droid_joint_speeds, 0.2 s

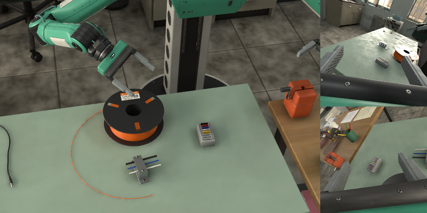R joints 4 61 15 123 -82 56 3, 535 -338 236, 63 68 -37, 56 -73 -40, 90. L joints 23 47 -10 117 -74 47 -32, 573 201 240, 44 -90 -7, -89 -44 13, 110. Torso joints 561. Camera 1578 -533 1252, -66 16 -73, 21 98 3

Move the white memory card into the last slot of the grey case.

[1.03, 0.06, -1.27, -0.04, -0.47, 0.14, 0.80, 0.21, -0.01, -0.01, 0.00, 0.00, 0.00, 0.00, -0.02, 0.00, 0.007]
